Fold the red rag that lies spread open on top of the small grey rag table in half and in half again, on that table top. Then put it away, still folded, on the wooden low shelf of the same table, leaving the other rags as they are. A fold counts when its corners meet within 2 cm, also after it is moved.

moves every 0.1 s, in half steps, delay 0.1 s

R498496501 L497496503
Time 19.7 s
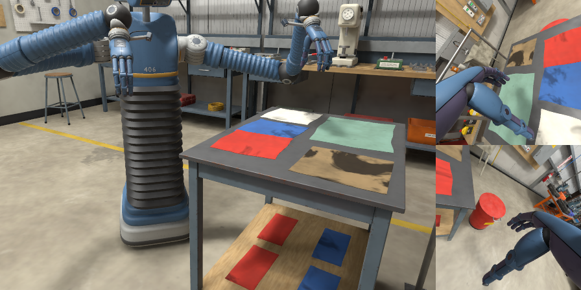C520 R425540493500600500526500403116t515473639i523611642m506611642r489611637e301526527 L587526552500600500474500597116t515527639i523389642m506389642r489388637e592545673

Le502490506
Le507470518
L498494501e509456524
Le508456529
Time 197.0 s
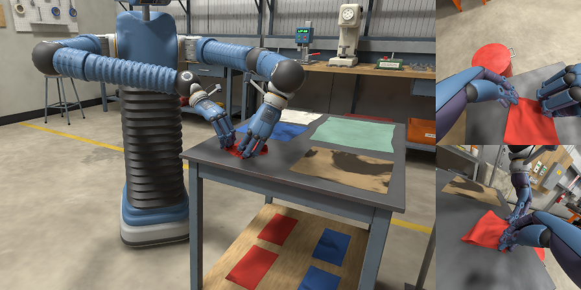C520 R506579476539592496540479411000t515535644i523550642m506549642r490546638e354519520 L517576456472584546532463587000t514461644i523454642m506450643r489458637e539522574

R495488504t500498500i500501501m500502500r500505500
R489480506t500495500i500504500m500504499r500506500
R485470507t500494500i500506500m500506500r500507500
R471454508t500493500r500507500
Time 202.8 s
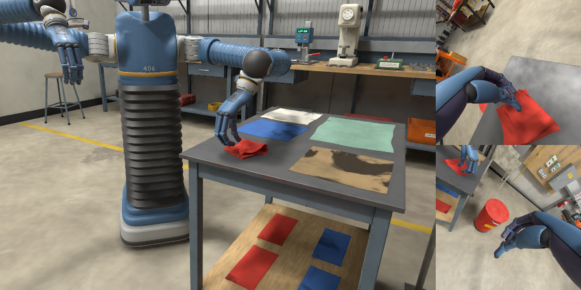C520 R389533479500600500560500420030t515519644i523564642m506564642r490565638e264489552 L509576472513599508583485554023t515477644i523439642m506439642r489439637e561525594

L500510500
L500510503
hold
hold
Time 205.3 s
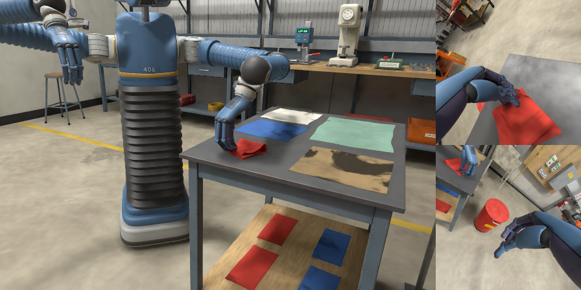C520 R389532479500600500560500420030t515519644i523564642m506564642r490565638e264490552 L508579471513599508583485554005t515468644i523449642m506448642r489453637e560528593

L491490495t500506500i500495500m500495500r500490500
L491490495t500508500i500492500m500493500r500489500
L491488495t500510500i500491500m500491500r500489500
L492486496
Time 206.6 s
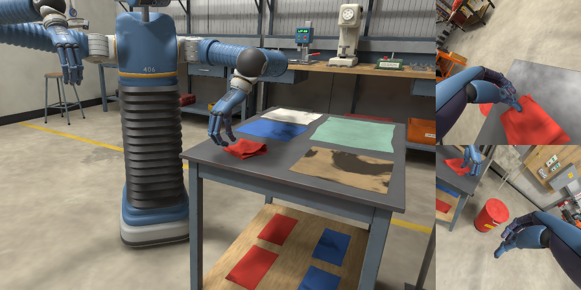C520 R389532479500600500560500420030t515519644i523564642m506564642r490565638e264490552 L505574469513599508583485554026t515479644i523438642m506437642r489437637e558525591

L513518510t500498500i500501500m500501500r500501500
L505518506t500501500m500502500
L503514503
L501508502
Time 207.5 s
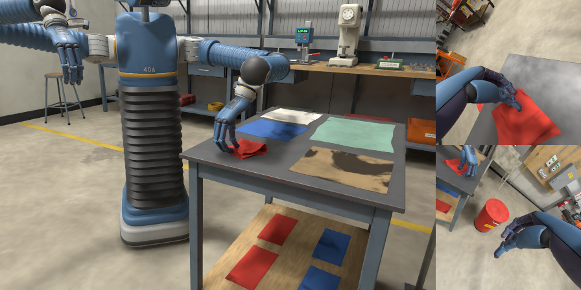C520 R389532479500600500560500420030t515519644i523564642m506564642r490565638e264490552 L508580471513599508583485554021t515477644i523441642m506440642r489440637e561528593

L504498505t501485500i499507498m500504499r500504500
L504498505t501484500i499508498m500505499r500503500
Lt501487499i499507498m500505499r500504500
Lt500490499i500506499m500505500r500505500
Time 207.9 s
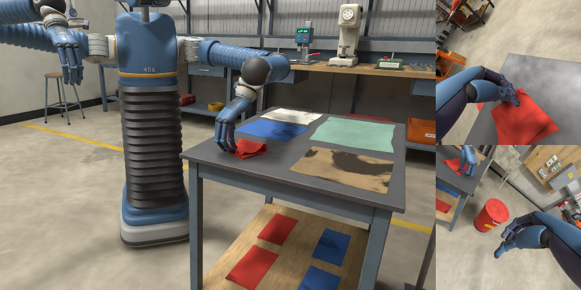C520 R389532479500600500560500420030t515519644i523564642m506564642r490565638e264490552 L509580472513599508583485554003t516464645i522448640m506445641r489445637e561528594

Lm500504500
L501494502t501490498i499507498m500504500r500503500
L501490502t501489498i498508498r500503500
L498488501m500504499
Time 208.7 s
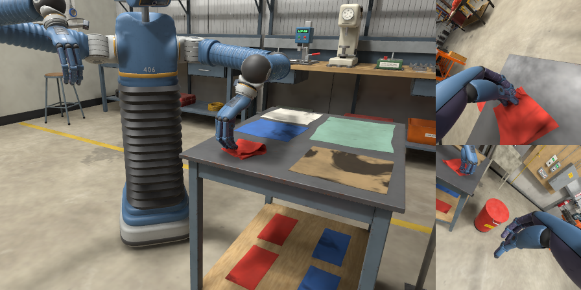C520 R389532479500600500560500420030t515519644i523564642m506564642r490565638e264490552 L509578472513599508583485554000t515462644i523450641m506450641r489454638e561528594

Li498509497r500502500
Lm500505498
L496496498505500491500t501485498i498510496r500501500
L491496495510500481500
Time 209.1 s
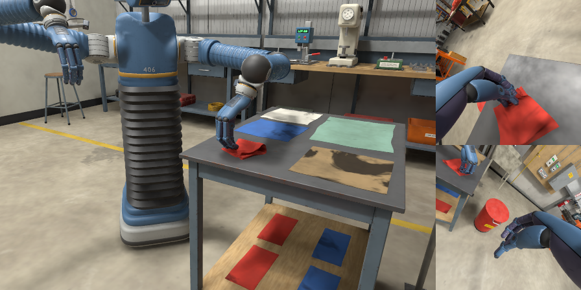C520 R389532479500600500560500420030t515519644i523564642m506564642r490565638e264490552 L509579472513599509583484554000t515462644i523451642m506452642r489456638e561528594

L486496493515500477500e454470450
L488498494517500476500
R500496503 L488496494515500475500
L489498496515500477500
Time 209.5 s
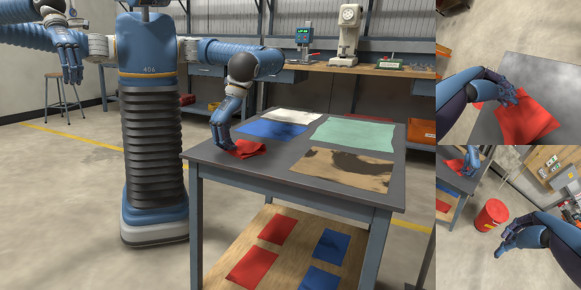C520 R389532479500600500560500420030t515519644i523564642m506564642r490565638e264490552 L507578471529594519579465551000t515462644i523451642m506451642r489457638e554522586

L496496498509500485500
R503496503 Lm500505498
hold
hold
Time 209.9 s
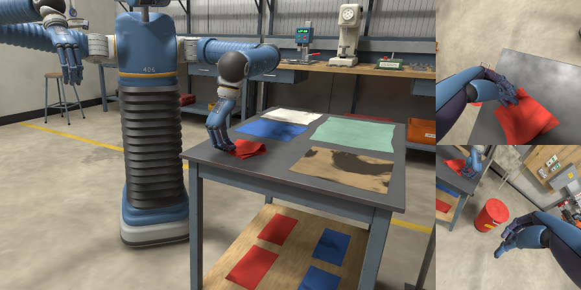C520 R389532479500600500560500420030t515519644i523564642m506564642r490565638e264490552 L506578470538589524575455549000t515462644i523451642m506452642r489457638e548519581

Lr500501500
hold
Lt501486498i498508497m500504498r500499500
L501494502t501494499i499504498m500501499r500496500
L501492502t500503500i499499500m500498500r500492500
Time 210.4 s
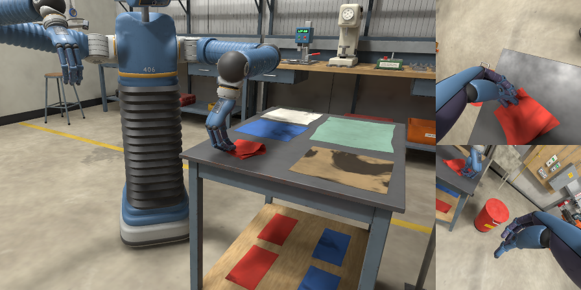C520 R389532479500600500560500420030t515519644i523564642m506564642r490565638e264490552 L506578470538589524575455549000t515462644i523451642m506452642r489457637e548519581

L498492501t500508501i500495500m500495500r500490500
L496492501t500506501i500498500m500498500r500495500
L494492499t500507500i500496500m500496500r500495500
L492492496t500503500i500498500m500498500r500498500
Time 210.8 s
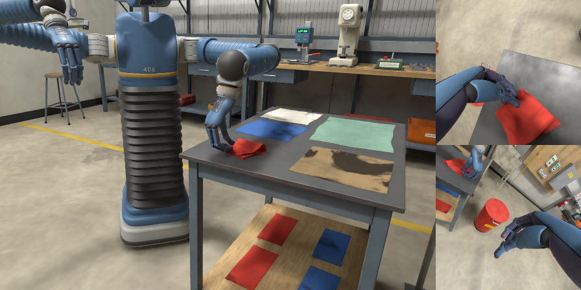C520 R389532479500600500560500420030t515519644i523564642m506564642r490565638e264490552 L505577470537589524575455549007t515470644i523448642m506448642r489447637e547518580

L489494493t500505500i500495500m500495500r500495500
L486492493t500503500i500497500m500497500r500497500
L486486493t500505500i500495500m500495500r500495500
L488476494t500505500i500496500m500495500r500495500
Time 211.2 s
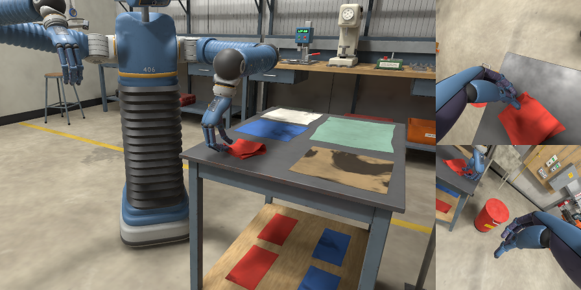C520 R389532479500600500560500420030t515519644i523564642m506564642r490565638e264490552 L503576468537589524575455549015t515473644i523443642m506443642r489443637e546518579

L492466496
L497468500i500498500e487486490
hold
L501492502
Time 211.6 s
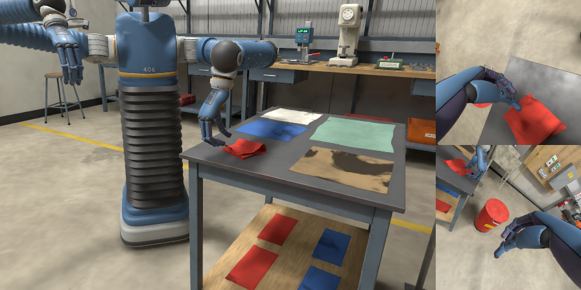C520 R389532479500600500560500420030t515519644i523564642m506564642r490565638e264490552 L501571467538589524575455549023t515477644i523439642m506439642r489438637e544515578

hold
hold
L515500521495500509500
L529504538488500517500
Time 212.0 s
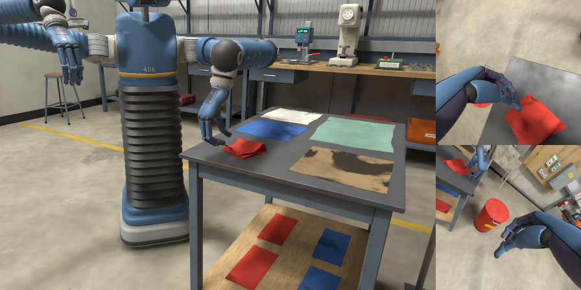C520 R389532479500600500560500420030t515519644i523564642m506564642r490565638e264490552 L501571467537590524575456549023t515477644i523439642m506439642r489438637e544515577

R504494505500500500500 L546508553485500523500
L544510554485500523500
L532520539490500516500
R498498501 L511524517495500509500e515522516
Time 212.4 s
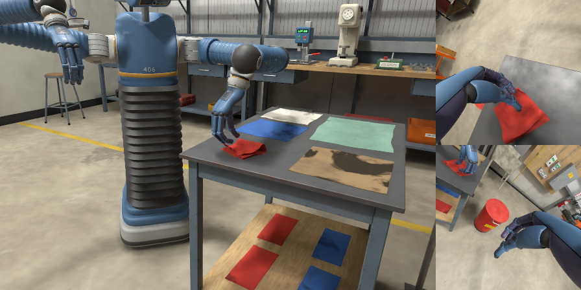C520 R389532479500600500560500420030t515519644i523564642m506564642r490565638e264490552 L509574476523596514581473553023t515477644i523439642m506439642r489438637e559521591

L496522501
L495514497
L492508496
L492506496
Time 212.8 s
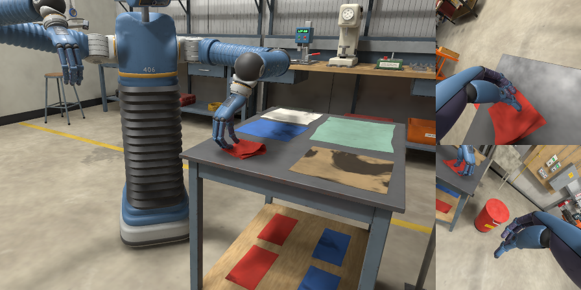C520 R389532479500600500560500420030t515519644i523564642m506564642r490565638e264490551 L508579476521597513581476553023t515477644i523439642m506439642r489438637e561525594

L493504498
L494502499
hold
R501496502 Lm500499501
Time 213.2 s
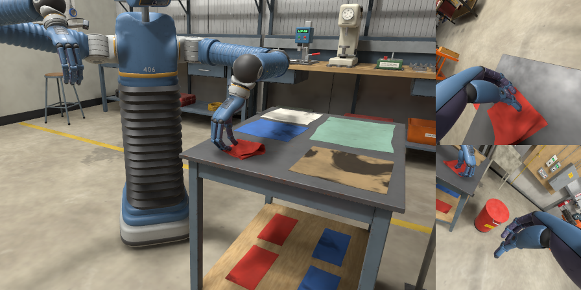C520 R389532479500600500560500420030t515519644i523564642m506564642r490565638e264490552 L507580476521597513581476553022t515477644i523440642m506440641r489438637e560525593

hold
hold
L503492503i500499501m500498502
L501482502
L499470498m500498501
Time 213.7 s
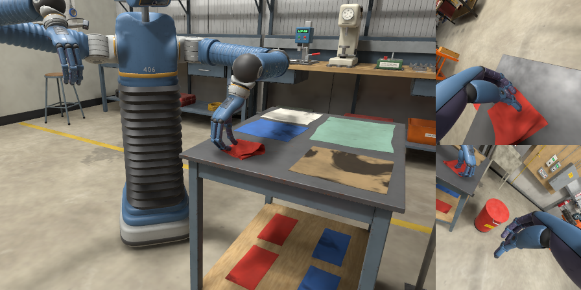C520 R389532479500600500560500420030t515519644i523564642m506564642r490565638e264490552 L507578475520597513581476553023t515477644i523439643m506439643r489438637e560525593

L495460494
L493458488m500500499
L493462485m500501499
L497478490
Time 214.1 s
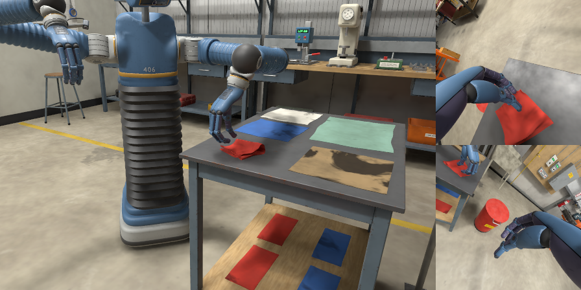C520 R389532479500600500560500420030t515519644i523564642m506564642r490565638e264490552 L506571473521597513581476553023t515477644i523439643m506439642r489438637e558522590

Le490496490
hold
hold
L498498504497494500500t500498500i500503499m500502500r500502500
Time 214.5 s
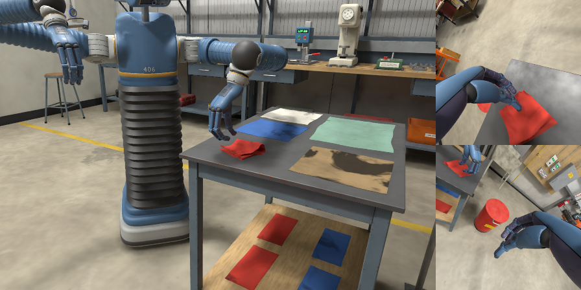C520 R389532479500600500560500420030t515519644i523564642m506564642r490565638e264490552 L505570472521597513581476553023t515477644i523439643m506439642r489438637e557520590

L498498504493486501500t500495500i500506500m500505500r500505500
L498498504490476500500i500506500
L501500504487470500500t500495500i500505500m500505500r500505500
L498500504484466500500t500498500i500502499m500501500r500504500
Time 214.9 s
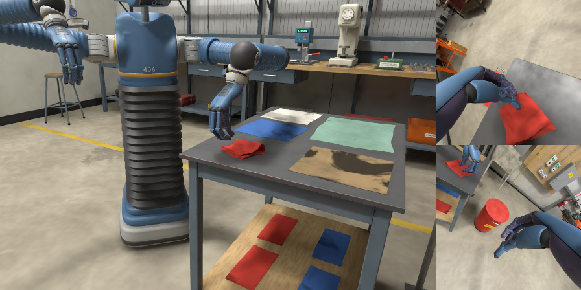C520 R389532479500600500560500420030t515519644i523564642m506564642r490565638e264490552 L505571472519598510572479566012t515472644i523445642m506444642r489443637e561521593

L497500505484466500500t500493500i499504498m500502499e518496519
L497500505483468498500t500499500i500501500m500502500
L497500505485468497500t500497500i500502500m500501500
L498500504486466496500t500502500i501499501
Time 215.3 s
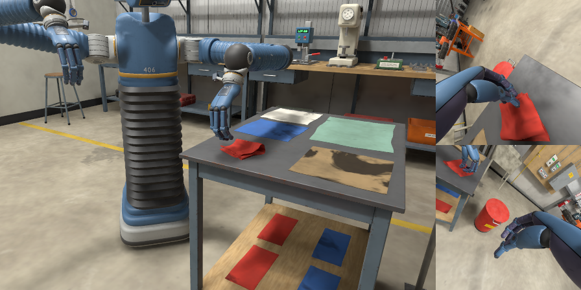C520 R389532479500600500560500420030t515519644i523564642m506564642r490565638e264490552 L504572472518598504556486582006t515468644i523448642m506446642r489446637e564519597

L497502505485466494500m500501500
L495502504486466493500
L495502504486468493500e495494494
L495502504488468492500
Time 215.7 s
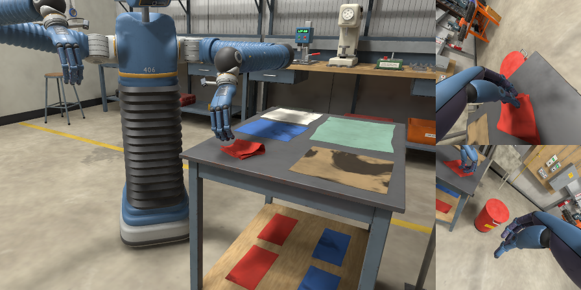C520 R389532479500600500560500420030t515519644i523564642m506564642r490565638e264490552 L503573473523597499530494595007t515470644i523447642m506447642r489446637e566518599

L495500504488466492500
L493502504490466490500
L494502502490466490500
L494500502488466489500
